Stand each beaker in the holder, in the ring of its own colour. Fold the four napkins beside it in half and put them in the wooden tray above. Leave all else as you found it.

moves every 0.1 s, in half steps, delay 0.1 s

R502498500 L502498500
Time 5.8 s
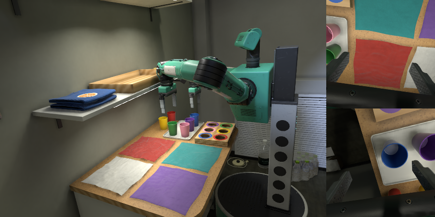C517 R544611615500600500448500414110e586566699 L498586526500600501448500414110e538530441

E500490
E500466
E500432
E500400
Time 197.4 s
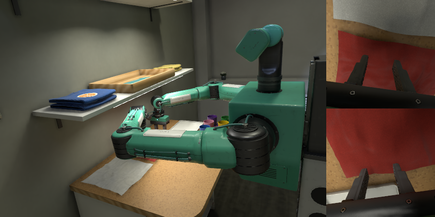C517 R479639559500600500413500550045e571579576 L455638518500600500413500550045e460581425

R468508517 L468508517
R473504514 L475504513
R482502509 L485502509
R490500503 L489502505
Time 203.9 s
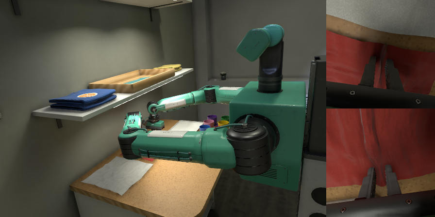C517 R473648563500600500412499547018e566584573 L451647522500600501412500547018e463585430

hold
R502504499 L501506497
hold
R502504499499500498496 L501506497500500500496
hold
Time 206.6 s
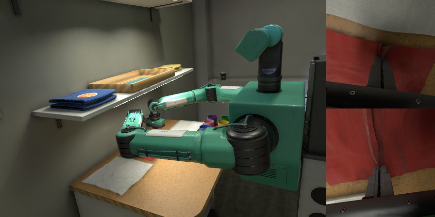C517 R473642563495600503412494548002e569581575 L451641522494600503412493547002e461581427

R501466497508500516500 L501466497509500515500
R501468497510500520500 L501466497510500520500
R502466496511500522500 L502466496511500522500
R502466496512500523500 L503466498512500523500
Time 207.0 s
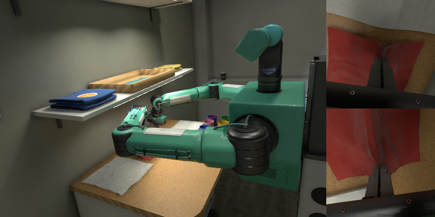C517 R473636563482598510414480547002e575578578 L451635522482598509414479546002e459577423

R502466496514500522500 L502466496514500522500e491472485
R502466496514500522500 L501466497514500522500e491474485
R501464497512500523500 L502466496512500523500
R501464497512500523500 L502464496512500523500
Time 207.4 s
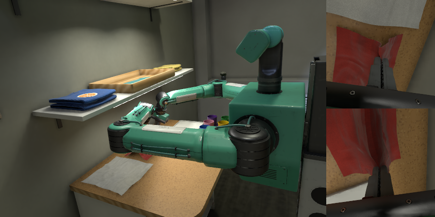C517 R473628563466592519419461544002e582577581 L451628522465592518419461543002e457571419

R502466496514500522500 L502466496512500523500
R502464496514500522500 L502464499512500523500
R502464496512500523500 L503464498512500523500
R505464497512500523500 L504464495512500523500
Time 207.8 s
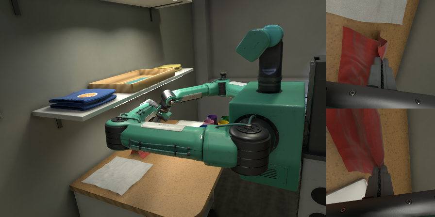C517 R473621563451583527427444540002e588576582 L451620522450583526427444539002e456567417

R511468491511500522500 L511468491511500519500
R518472487510500517500 L518474487509500515500
R528480481507500512500 L526480482507500512500
R537486475505500509500 L537484475503500510500
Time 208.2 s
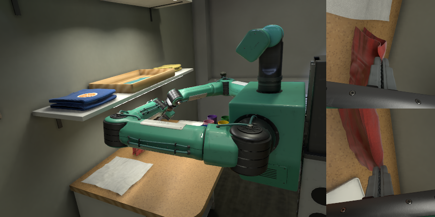C517 R476615561440573533436432535002e594576584 L454614520440573532435432534002e456564415

R545490470e526494505 L546488472e499486494
R552492466 L553492468501500502500
R555494464500502500500 L555494464
R555494464 L554496465500502500500
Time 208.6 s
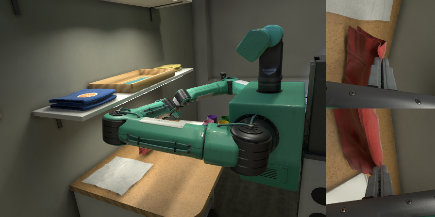C517 R486613555438571534438429534002e601576585 L464612514437571533438429533002e456562414

R555496464 L554496465
R555496464 L555496464
R555496464 L556496466e504492507
R555496464e522494501 L556496466
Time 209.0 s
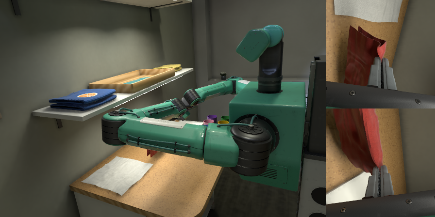C517 R498613548438571534438429534002e607576585 L476612507438571534438429534002e456561414

R554496465 L554496465
R552494466 L552496466
R545496470 L546498472
R537498475 L538496477
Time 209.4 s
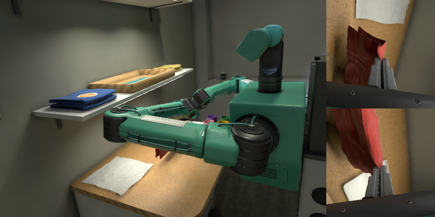C517 R509612541438571534438429534002e612575586 L487611500438571534438429534002e457561416

R525498483 L525498483
R516498488 L516498488
hold
R502498496
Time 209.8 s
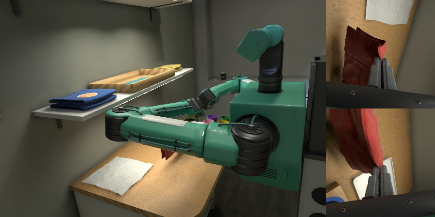C517 R514612538438571534438429534002e613575586 L492611497438571534438429534002e457561418

hold
hold
hold
hold
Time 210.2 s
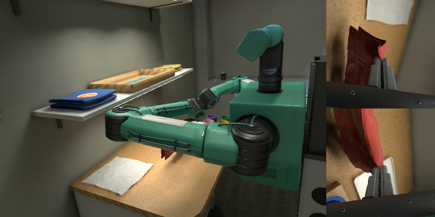C517 R514612538438571534438430535002e613575586 L492611498438571534438429534002e457561418

hold
R501496497
R501492497e497490499 L501492497e500494500
R501484497e497484499 L501484497e500486500
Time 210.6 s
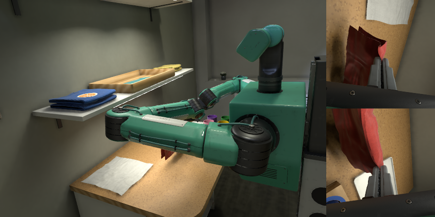C517 R514612538438571534438430535002e613574586 L492611498438571534438429534002e457560418

R501476497e497478499 L501476497e500480500
R501470497e498472501 L501470497e500474500
R501462497e498464501 L501464497e500466500
R501456497e498460501 L501456497e500460500
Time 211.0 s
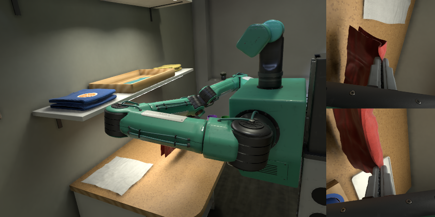C517 R514606538438571534438430534002e613568586 L492606498438571534438429534002e457554418

R501450497e498458501 L502450496e499456498
R501446497e498456501 L501446497e499454498
R501448497e498454501 L501450497e499454498
R501452497e498456501 L501454497e500458500
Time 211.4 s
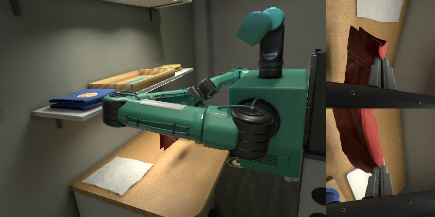C517 R514596538438571534438429534002e613558586 L492595498438571534438429534002e457544418

R501456497e498460501 L501456497e500460500
R501456497e498460501 L501456497e500460500
R501460497e498460501 L501458497e500462500
R501460497e498462501 L501460497e500462500
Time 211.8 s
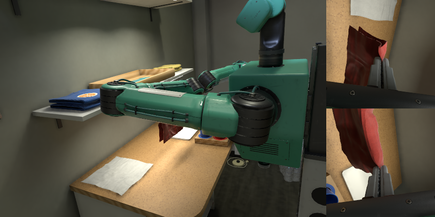C517 R514586538438571534438430534002e613549586 L492585498438571533438429534002e457535418

R501460497e498464501 L501462497e500464500
R501460497e498464501 L501460497e500464500
R501460497e498462501 L501460497e500464500
R501460497e498462501 L501460497e500462500
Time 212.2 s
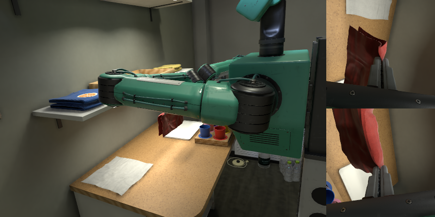C517 R514578538438571534438430534002e613541586 L492578498438571534438429534002e457527418

R501458497e498462501 L501460497e500462500
R501458497e498462501 L501458497e500462500
R501460497e498462501 L501460497e499464498
R501462497e498464501 L501462497e499466498
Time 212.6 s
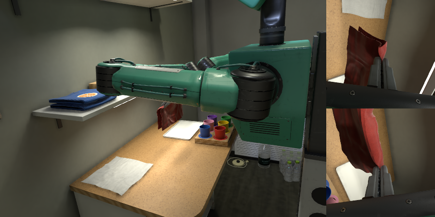C517 R514570538438571534438430534002e613533586 L492569498438571534438429534002e457519418

R502464496e500468500 L501464497e500468500
R501462497e500466500 L501462497e500466500
R501460497e498464501 L501460497e500464500
R501460497e497462499 L501460497e499462498
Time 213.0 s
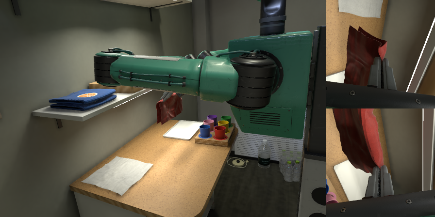C517 R514562538438571534438429535002e613525586 L492562498438571533438429534002e457511418

R502462496e497464499 L501464497e500464500
R501462497e497466499 L502464496e500466500
R501466497e497468499 L502466496e497468499
R501458497e497462499 L501458497e499462498
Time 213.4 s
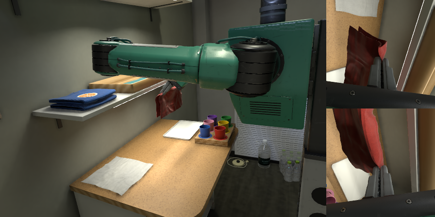C517 R514555538438571534438430535002e613518586 L492554498438571534438429534002e457503418

R501460497e497462499 L500460496e499464498
R502460496e497462499 L500460496e499464498
R502460496e497462499 L501460497e500464500
R501458497e497464499 L501458497e500462500
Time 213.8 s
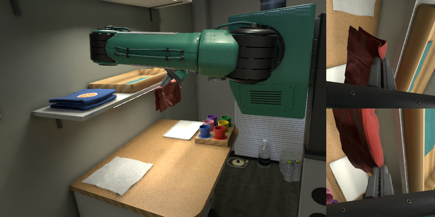C517 R514547538438571534438429534002e613509586 L492546498438571534438429534002e457495418

R501458497e497462499 L502458496e500462500
R501458497e497460499 L501458497e500462500
R500456496e497460499 L501458497e500460500
R501456497e497460499 L501456497e500458500
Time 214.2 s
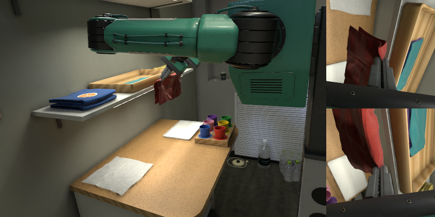C517 R514538538438571534438430535002e613501586 L492537498438571533438429534002e457486418

R501458497e498460501 L502458496e500460500
R502460496e498462501 L502462496e499464498
R502466496e497468499 L501466497e499470498
R501474497e497474499 L500474496e497474499
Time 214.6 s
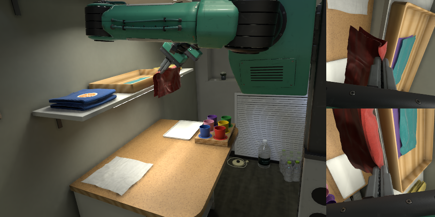C517 R514530538438571534438429535002e613493586 L492529498438571534438429534002e457478418

R501482497e497478499 L500482496e498480501
hold
hold
hold
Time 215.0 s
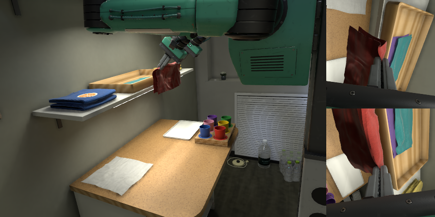C517 R514527538438571534438430535002e613490586 L492527497438571533438429534002e457476418

L501494497
hold
hold
R500490496 L501492497
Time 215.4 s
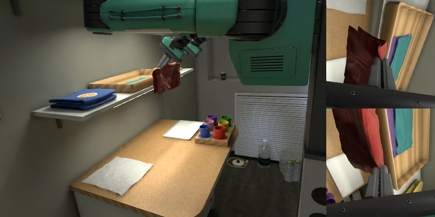C517 R514527538438571534438429534002e613490586 L492526498438571534438429534002e457476418

R498484497 L499486498
R496476500 L496476500
R494468501 L493468500
R492456502 L491456501
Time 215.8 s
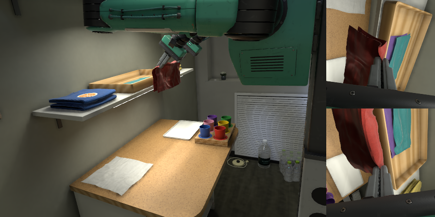C517 R513524538438571534438430535002e613488586 L491523498438571534438429534002e457473417

R488448503 L490446503
R487440506 L487440506
R484438508 L483438506
R478444511503498501500 L477442509
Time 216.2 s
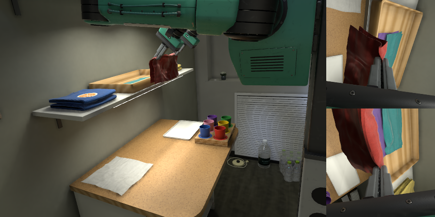C517 R511513540438571534438430535002e611483586 L489512500438571533438429534002e457468415

R472452512 L472452512
R465462516e483482499 L465462519503500501500
R460472522 L460472522e500488488
R451482527 L452482525
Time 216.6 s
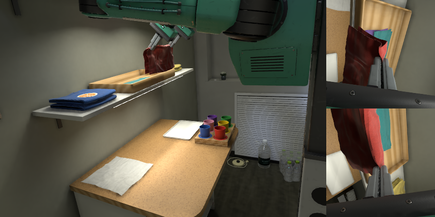C517 R503503545438571534438429533002e607480585 L481502504438571534438429534002e457464412

R445490529 L445490529
R444496532 L442498531
R444498532 L442500531
R444498532 L443500530
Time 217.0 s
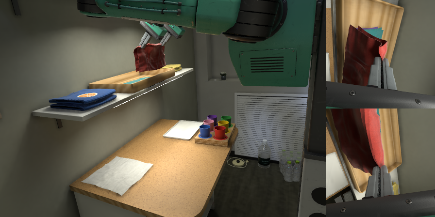C517 R492502551438571534438429533002e601480585 L470501511438571534438429534002e457465412

R443500530 L446500531
R443502530e465498493 L446502531e501506509
R445502529 L445502529
R448502529 L447502528
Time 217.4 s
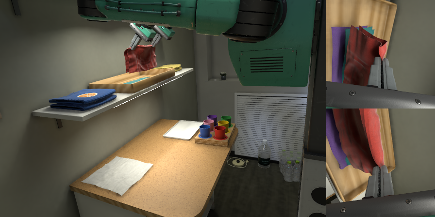C517 R478503559438571534438429533002e594480584 L456502519438571534438429534002e457467413

R450506526500500500500 L450506526500500500500
R453508526 L452508525
R456508524500500500500 L455512523500500500500
R460510522499500498500 L459512520499500498500
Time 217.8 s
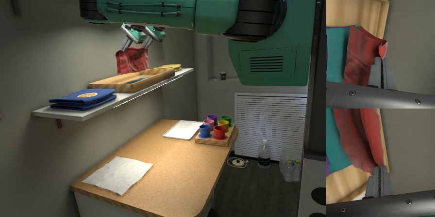C517 R469505565439571534437430534002e588481582 L447504524438571533438430534002e457470416

R460512519 L460512519
R460514519 L460512519501500497500
R460512519499500498500 L460514519e507512524
R460512519 L460514519e508510525
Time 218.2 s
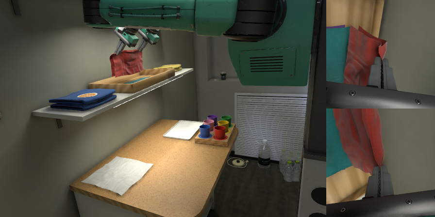C517 R459509571440573533436431534002e581483580 L437508530440573533436431534002e458472419

R460512519499500498500 L460512519499500498500
R464512517 L464512517
R467510515 L468510517
R474508511500500500500 L474508511500500500500
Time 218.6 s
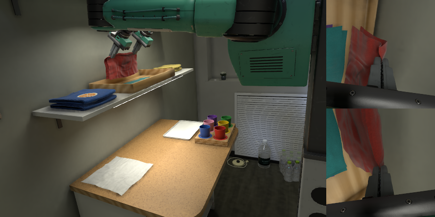C517 R452512575441574532435432535002e575484578 L429511534441574532435432535002e460475423

R480506510 L481506507
R487504506 L488504503
R492500502500500500500 L492500502
L497498499
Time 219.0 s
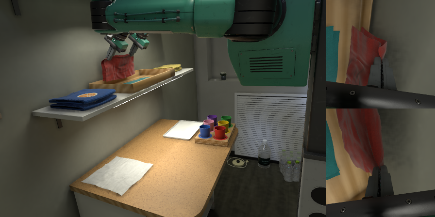C517 R447514578441574532435433535002e572485577 L425512537441574532435433535002e461476425

hold
hold
hold
hold
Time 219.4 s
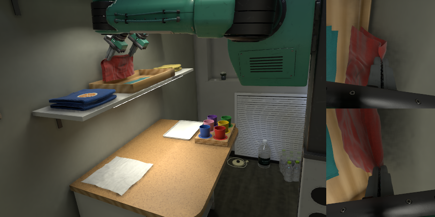C517 R447513578441574532435433535002e572485577 L425512537441574532435433535002e461476425

hold
L500496496
hold
L501496495
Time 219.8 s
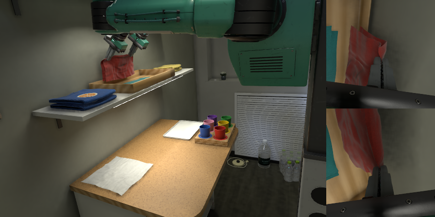C517 R447513578441574532435433535002e572485577 L425512537441574532435433535002e461476425

hold
hold
L500498496499500498500
hold
hold
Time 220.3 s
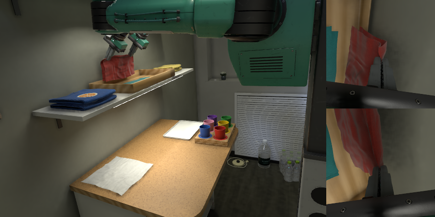C517 R447513578441574532435433535002e572485577 L425512537441575532434433535002e461476426

L502498496
hold
hold
hold
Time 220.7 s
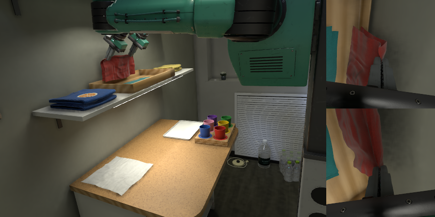C517 R447513578441574532435433535002e572485577 L425512537441575532434433536002e461476426

R500498496
hold
hold
hold
hold
